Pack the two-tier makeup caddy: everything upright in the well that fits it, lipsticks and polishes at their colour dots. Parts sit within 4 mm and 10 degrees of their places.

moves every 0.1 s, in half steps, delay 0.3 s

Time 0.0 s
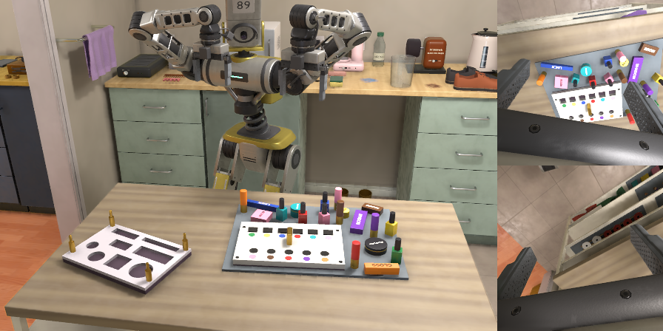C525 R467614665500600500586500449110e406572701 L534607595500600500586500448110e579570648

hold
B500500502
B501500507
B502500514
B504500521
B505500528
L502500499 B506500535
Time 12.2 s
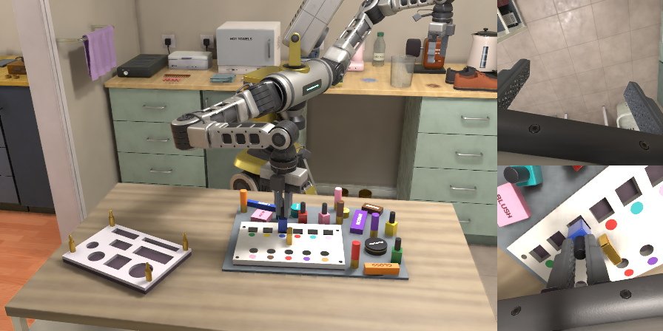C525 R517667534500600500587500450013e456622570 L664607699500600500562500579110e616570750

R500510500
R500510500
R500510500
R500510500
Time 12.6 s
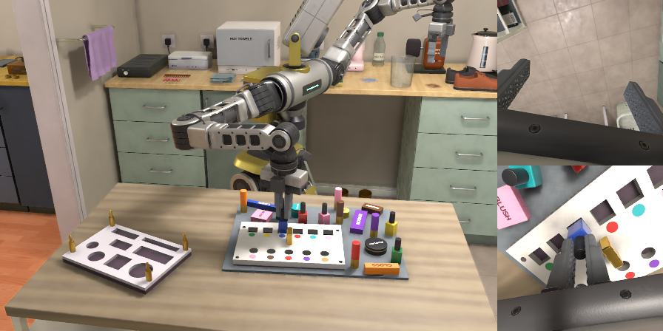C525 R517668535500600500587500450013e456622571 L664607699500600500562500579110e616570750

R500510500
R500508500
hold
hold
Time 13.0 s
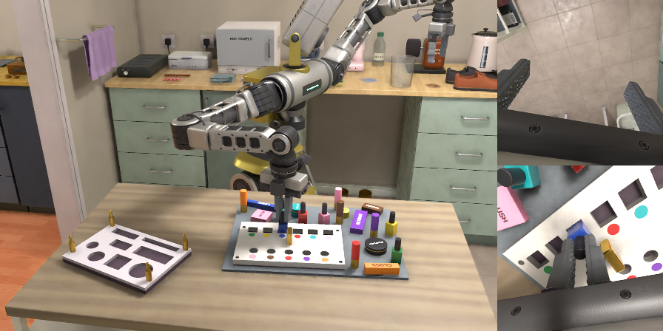C525 R517670535500600500587500450013e455622571 L664607699500600500562500579110e616570750

R501502502500498500510
R501502502500498500508
hold
hold
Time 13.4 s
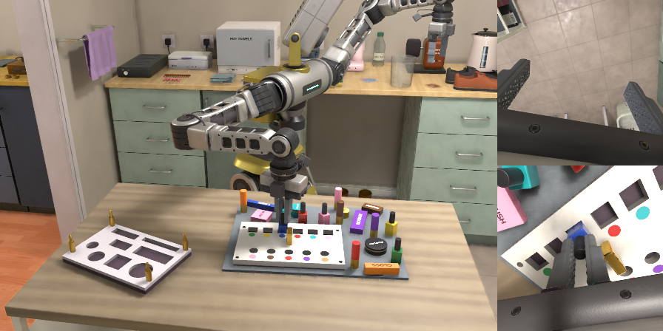C525 R517671535500600500587500450013e455622571 L664607699500600500562500579110e616570750

R500496500
R500484500
R500472500
R505462506
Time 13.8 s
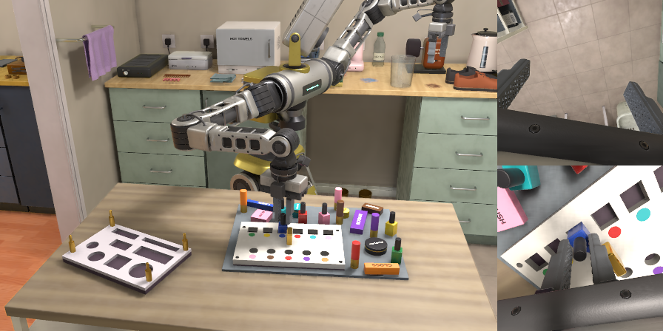C525 R517672535500600500587500451021e455622571 L664607699500600500562500579110e616570750

R514458515500502500508
R535466536
R553478555
R554492558500502500500
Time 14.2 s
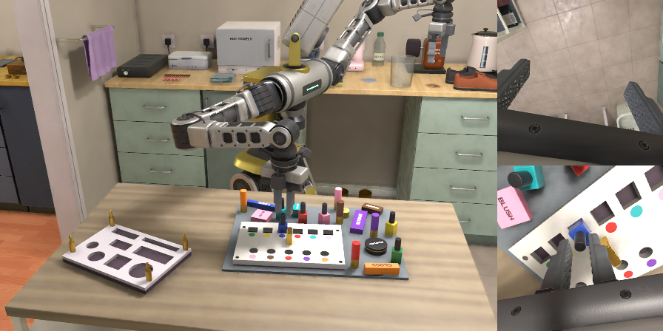C525 R518665536500600500587500451021e456622570 L664607699500600500562500579110e616570750

R547502553
R531512536502502499500
R517518516
hold
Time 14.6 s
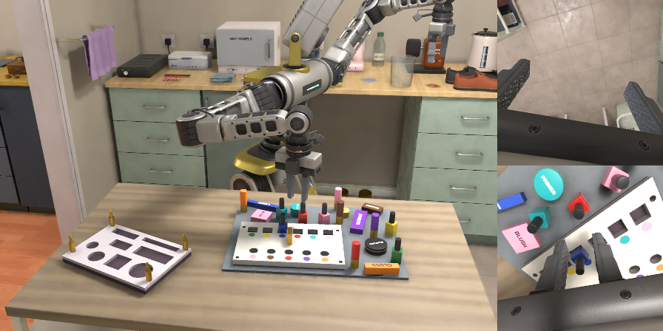C525 R529661547500600499586500450029e460619567 L664607699500600500562500579110e616570750

R501504502
hold
hold
R499516498
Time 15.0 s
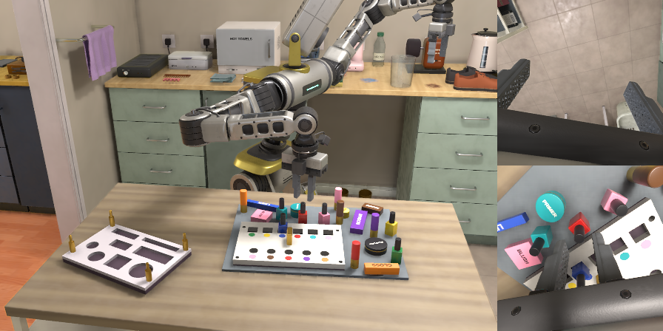C525 R532664551500600500586500449029e462618566 L664607699500600500562500579110e616570750

R499532498
R499536498
R500532500
R500522500
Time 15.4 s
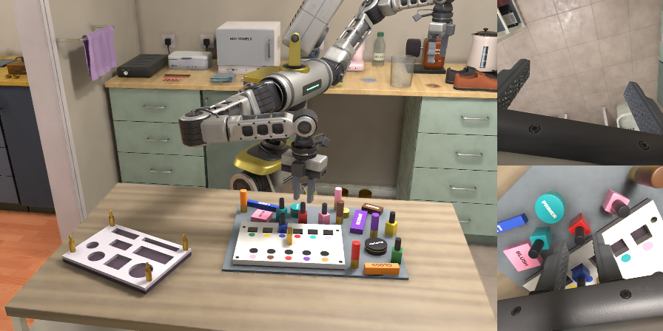C525 R532666551500600500586500449029e462618566 L664607699500600500562500579110e616570750

R500512500
hold
R500502500
R500500500500502500481
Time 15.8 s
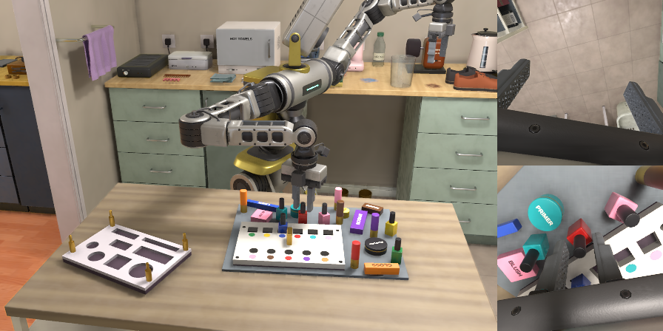C525 R532672551500600500586500449029e461619566 L664607699500600500562500579110e616570750

hold
R500500500
hold
R500498500500500500496
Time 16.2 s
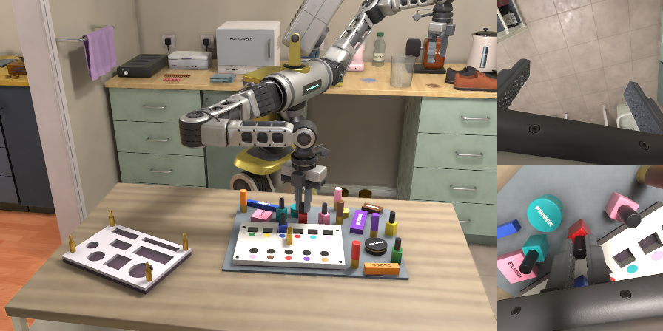C525 R532672551500600500586500448013e461619566 L664607699500600500562500579110e616570750

R499482498
R499466494
R493454477
R487454455
R482476433
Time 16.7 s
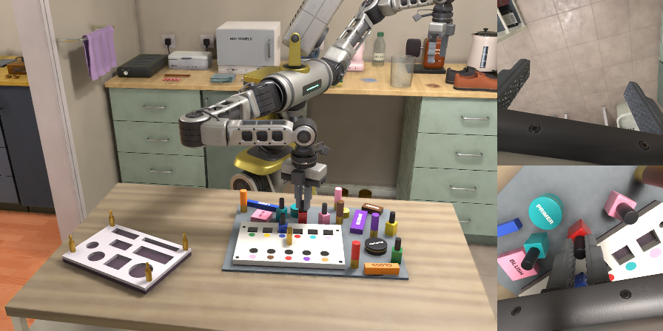C525 R532670550500600500586500448013e461619566 L664607699500600500562500579110e616570750

R479502428
R484518448498502501500
R492522473
R497516490
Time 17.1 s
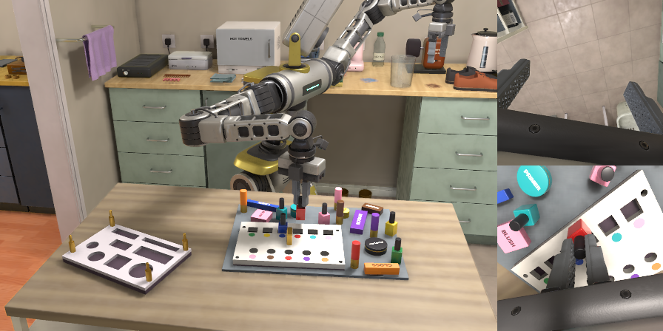C525 R529663539500600501586500448013e462618566 L664607699500600500562500579110e616570750

R499506498
hold
hold
hold
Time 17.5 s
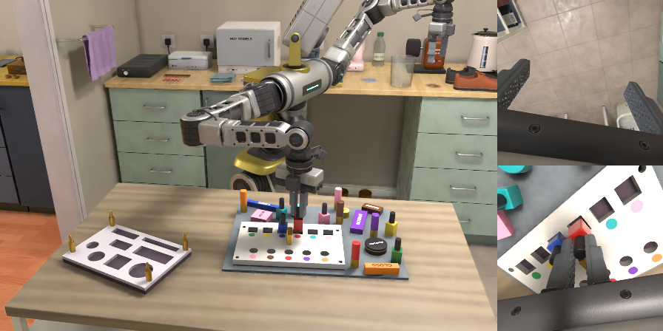C525 R527667533500600500585500448013e463618565 L664607699500600500562500579110e616570750

R500502500
R501506502
R501510502
R500510500
R500508500
R500508500
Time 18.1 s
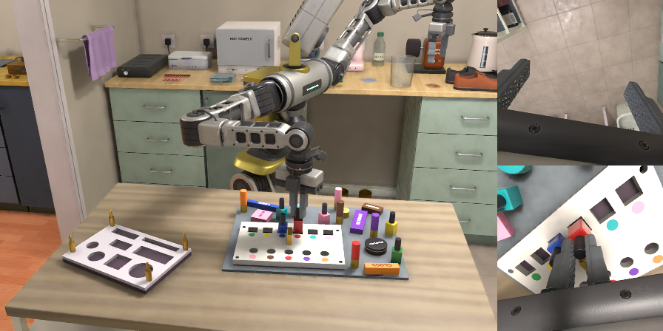C525 R527668534500600500585500448013e462618565 L664607699500600500562500579110e616570750

R500510500
R500510500
R500508500
R500508500
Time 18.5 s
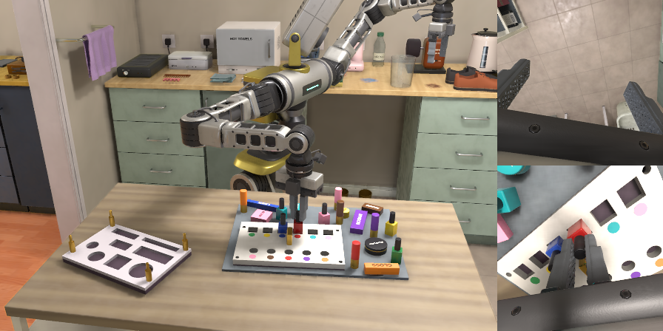C525 R527670534500600500585500448013e462618565 L664607699500600500562500579110e616570750

hold
hold
hold
R500500500500500500510
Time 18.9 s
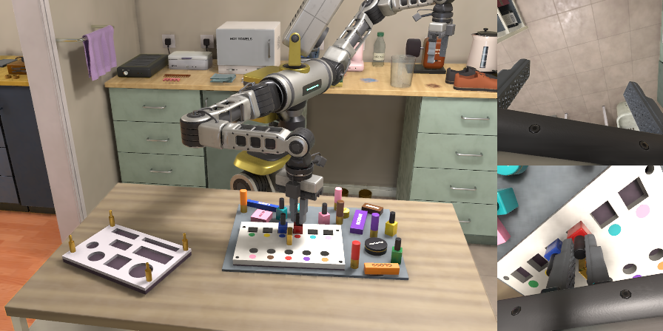C525 R527672534500600500585500448013e462618565 L664607699500600500562500579110e616570750

R500500500500500500508
hold
hold
R500492500
R500478500
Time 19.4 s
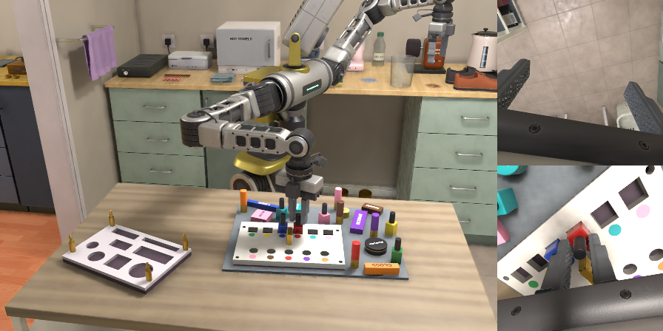C525 R527672534500600500585500448021e462618565 L664607699500600500562500579110e616570750

R504464505
R514456511
R534462526500500500508
R559474545500498500500
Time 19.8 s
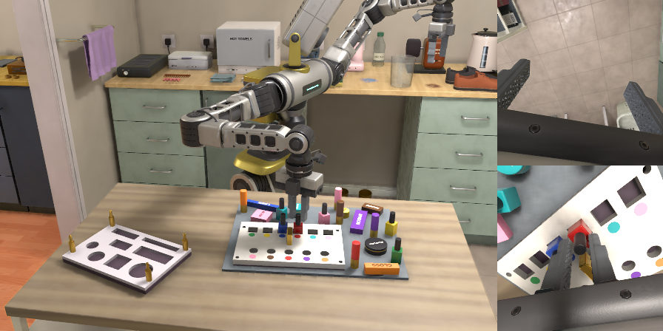C525 R527668534500600500585500448021e462618565 L664607699500600500562500579110e616570750

R570486553
R567498552502498499500
R551508542
R530516526
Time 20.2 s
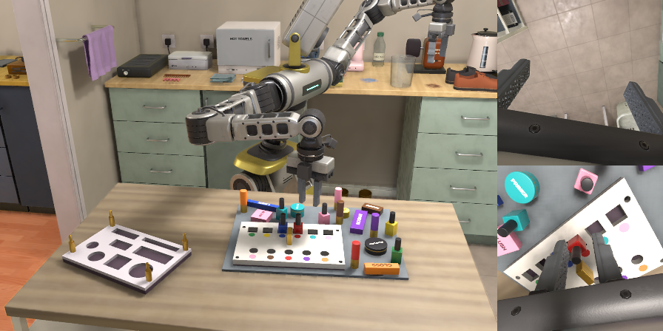C525 R537661541500600499586500448029e467616563 L664607699500600500562500579110e616570750

R513516509
hold
R500502500
hold
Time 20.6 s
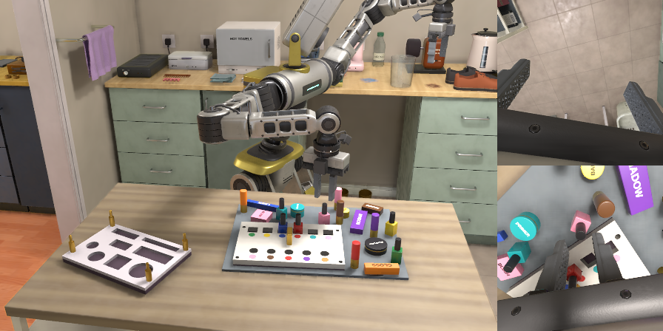C525 R546663549500600500586500449029e474614559 L664607699500600500562500579110e616570750

hold
R500516500
R500530500499500503500
R499536498
R500532500
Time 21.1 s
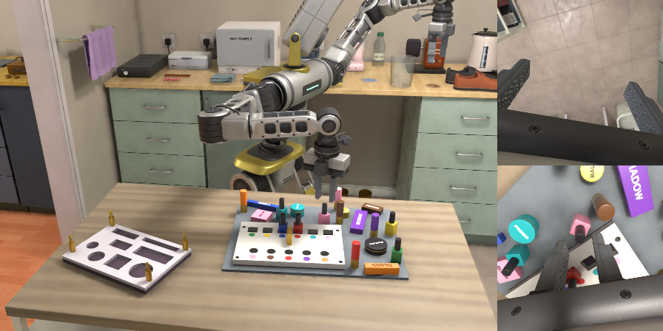C525 R546664549501600500586500449029e475614559 L664607699500600500562500579110e616570750

R500522500
R500512500
R500506500
hold
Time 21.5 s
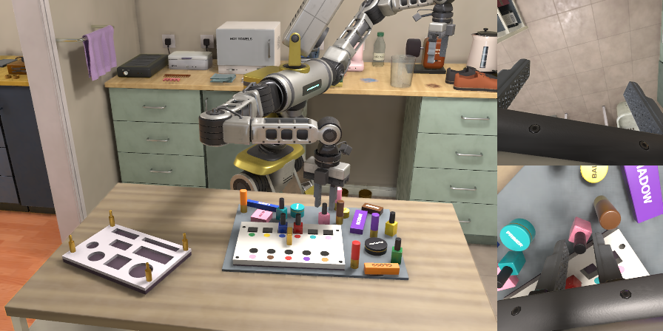C525 R546671549499600500586501449029e475615559 L664607699500600500562500579110e616570750

hold
R500500500500500500481
hold
hold
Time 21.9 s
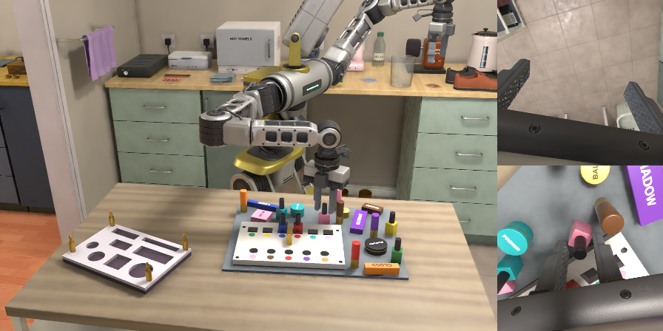C525 R546672549499600500586500449029e475616559 L664607699500600500562500579110e616570750

R500500500500500500496
R500494500
R500482500500502500500
R500470496499510498500
R501462488499520498500e501484502
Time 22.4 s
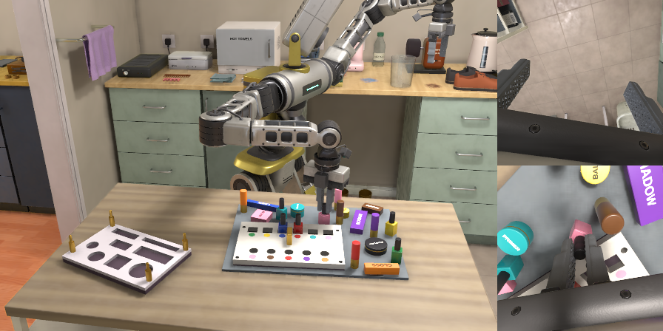C525 R546672549499600500586500449013e475616559 L664607699500600500562500579110e616570750

R501462479500526500500e506482499
R501470469500530500500e510490497
R501482460500532500500
R501494455500532500500
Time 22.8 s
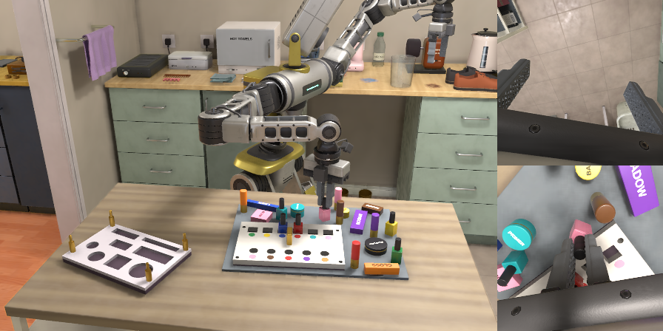C525 R546667548500600499582499442013e475614559 L664607699500600500562500579110e616570750

R500504453500532500500
R501512455500532500500
R501516464500528500500
R499520480500518500500
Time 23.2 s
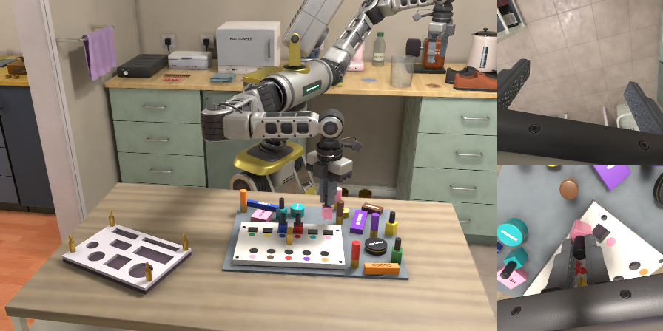C525 R546662539500600500566500425013e477612558 L664607699500600500562500579110e616570750

R500516491499510498500
hold
R500502500
hold
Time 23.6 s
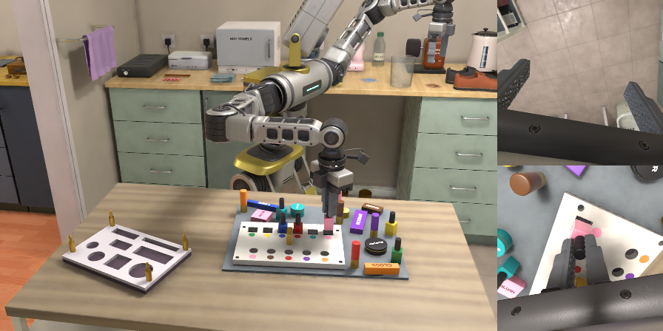C525 R547666532500600500549500413013e479613557 L664607699500600500562500579110e616570750

hold
R498502501
R498504501
R498506501
R498508501
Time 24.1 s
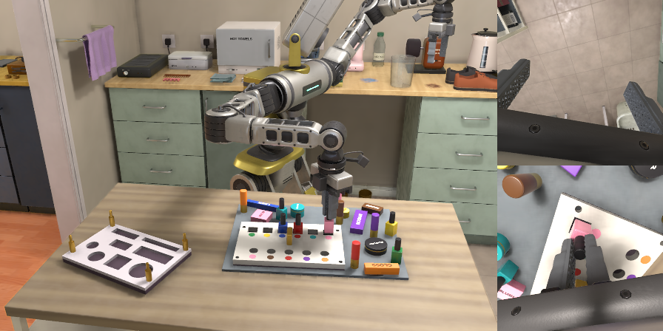C525 R547667532501600500548500412013e479613558 L664607699500600500562500579110e616570750

R500510500
R500510500
R500508500
R500508500
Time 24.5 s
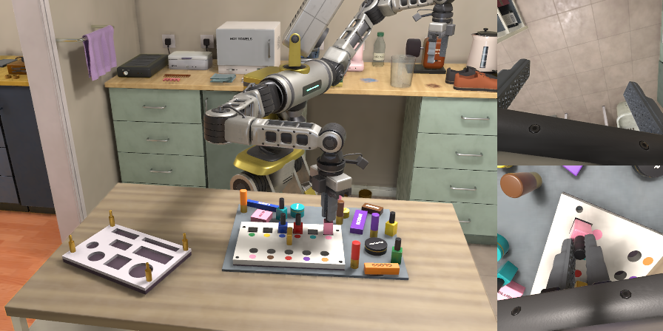C525 R546668532501600500548500412013e479613558 L664607699500600500562500579110e616570750

R500510500
R500510500
R500508500
hold
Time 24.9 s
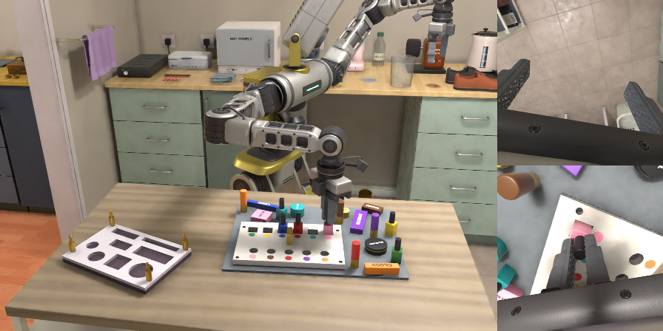C525 R546670532501600500548500412013e479614558 L664607699500600500562500579110e616570750

hold
hold
R500502500500500500510
R500502500500500500508
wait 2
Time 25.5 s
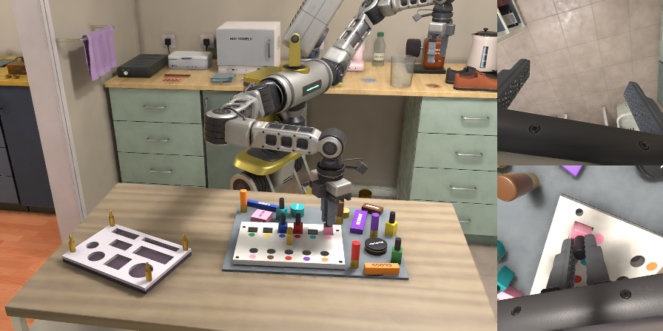C525 R546671532501600500548500412013e479614558 L664607699500600500562500579110e616570750

R500492500
R500480500
R504468500
R512460501
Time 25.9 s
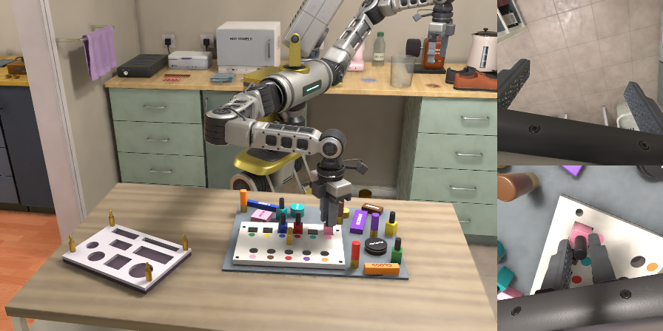C525 R546672532500600500548500412021e479614558 L664607699500600500562500579110e616570750

R532464502501500502508
R563472506
R583482507500498500500
R595490508
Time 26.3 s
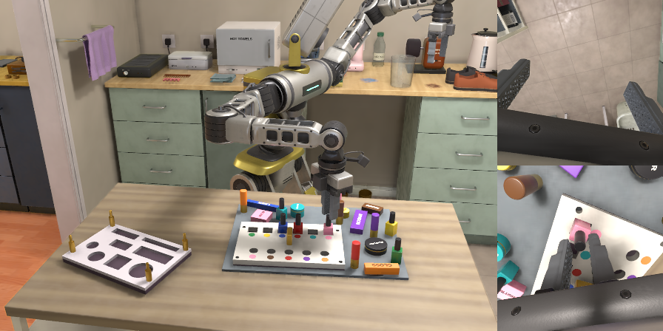C525 R547665532501600500548500412021e480613557 L664607699500600500562500579110e616570750

R597494509
R596498507e590482499
R589502506
R579506507
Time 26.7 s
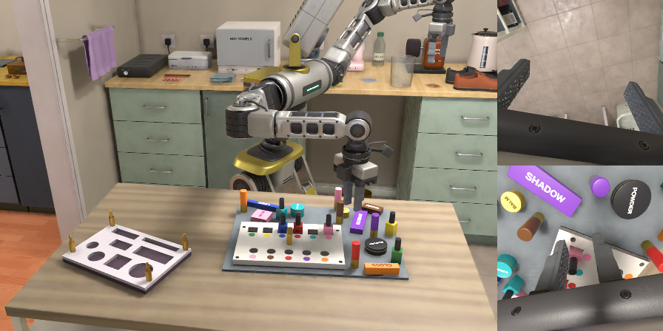C525 R564661533500600500549500413029e495609554 L664607699500600500562500579110e616570750

R558512506
R532516502
R513514500
R504506500
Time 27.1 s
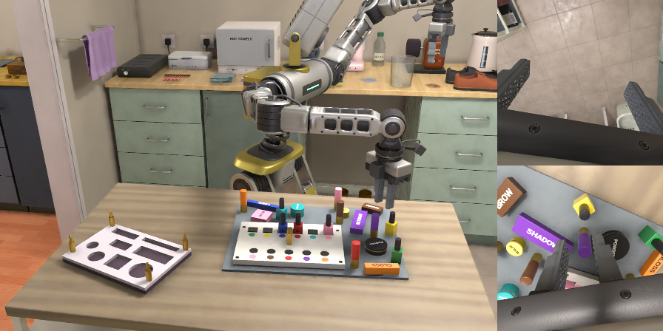C525 R584661535500600500548500413029e514607555 L664607699500600500562500579110e616570750

hold
hold
R500500500500498500500
hold
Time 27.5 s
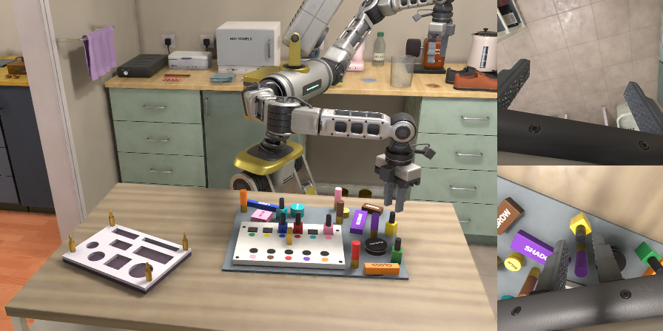C525 R588664535500600500549500413029e519608556 L664607699500600500562500579110e616570750

hold
R499516498498502501500
R499530498
R497536499
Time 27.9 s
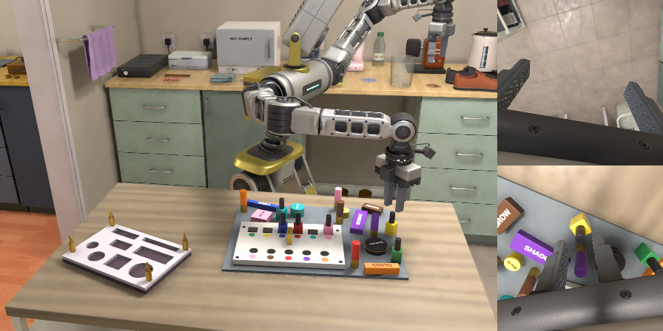C525 R588664535500600500549500413029e519608556 L664607699500600500562500579110e616570750

R498532501
R500522500
R500514500
hold
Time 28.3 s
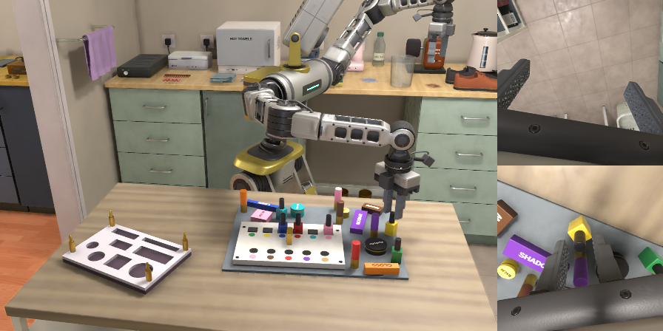C525 R588670535500600499549500413029e519610555 L664607699500600500562500579110e616570750

R500502500
R500500500500500500481
hold
hold
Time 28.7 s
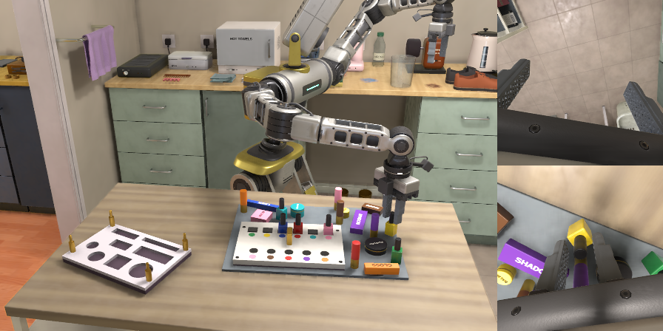C525 R588673535500600500549500413029e519611555 L664607699500600500562500579110e616570750

hold
R500496500
R500482500500500500496
R500464500500498500500
R498440501500494500500
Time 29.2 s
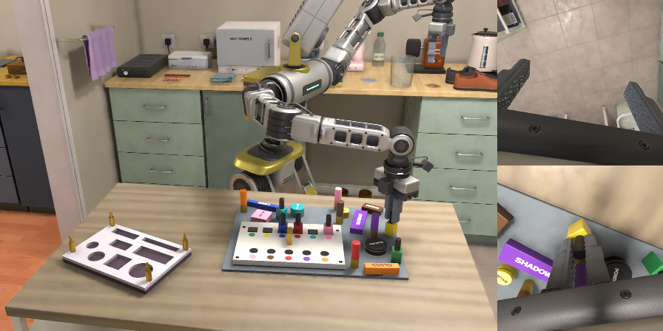C525 R588673535500600500549500413013e519611555 L664607699500600500562500579110e616570750

R491418500500490500500
R476410500500488500500
R459416502501486502500
R438444501501484502500
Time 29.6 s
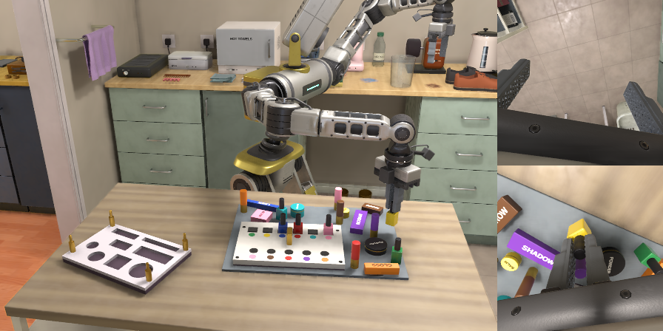C525 R588662535500600499551500414013e519608555 L664607699500600500562500579110e616570750

R420474500500482500500
R404492499502482499500
R396498501502482499500e400512504
R394502502501482502500e403512511
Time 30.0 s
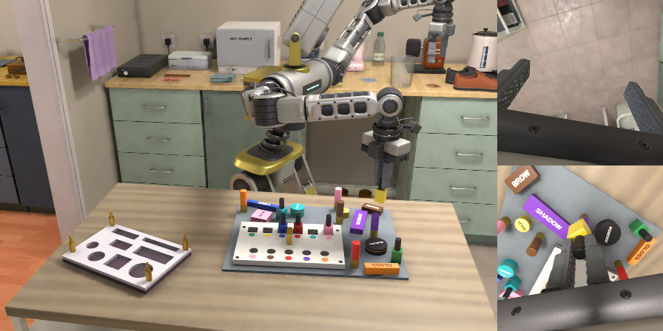C525 R577647535500600499561500421013e511603555 L664607699500600500562500579110e616570750

R396500501501484502500
R396500501501484502500
R394500502501482502500
R394500502500482500500
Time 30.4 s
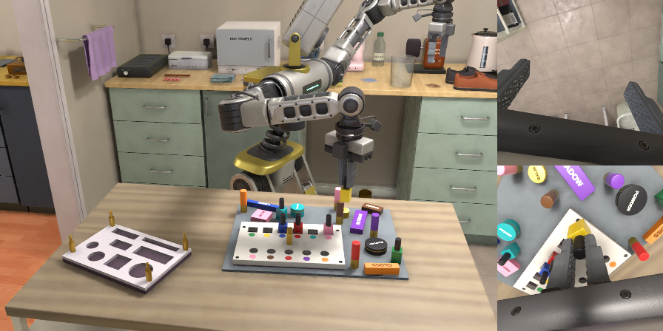C525 R554647536500600500571500430013e489605556 L664607699500600500562500579110e616570750

R396500501500484500500
R399502502501484502500
R402506500501482502500
R418528499501482502500
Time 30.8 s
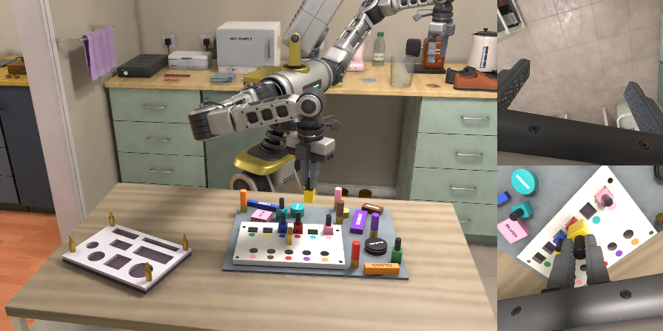C525 R531647536501600499580499440013e469613562 L664607699500600500562500579110e616570750

R438556501501484502500
R462572500500486500500
R480574501500488500500e478520524
R491558500500490500500e487514515
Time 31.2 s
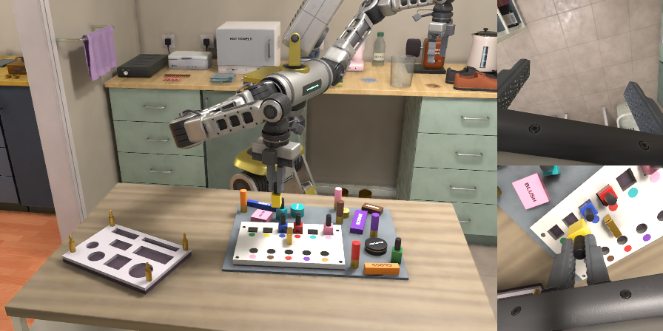C525 R511652536500600500587500451013e455621571 L664607699500600500562500579110e616570750

R499536498e495508507
R500516500500498500500
R501504502
hold
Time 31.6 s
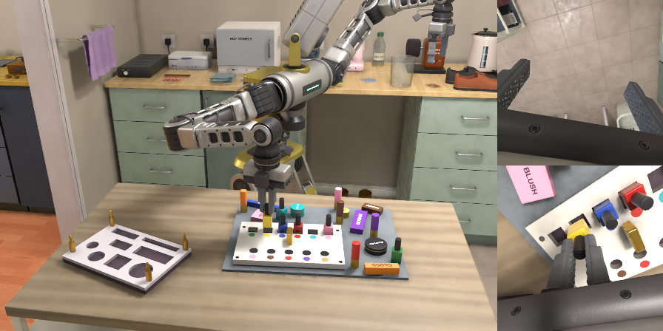C525 R507666536500600500591500459013e450625576 L664607699500600500562500579110e616570750

hold
R500500500
R500504500
R500506500
R500508500
R500508500
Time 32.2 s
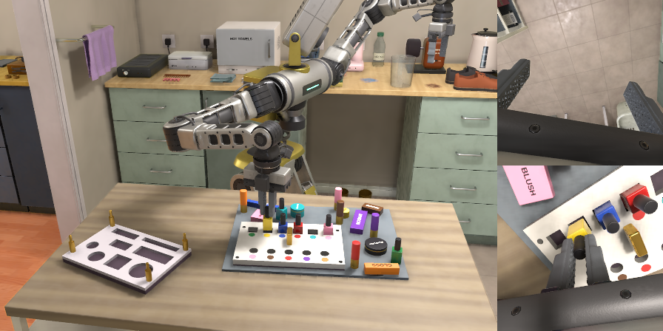C525 R507667536500600500591500459013e450626577 L664607699500600500562500579110e616570750

R500508500
R500510500
R500510500
R500508500
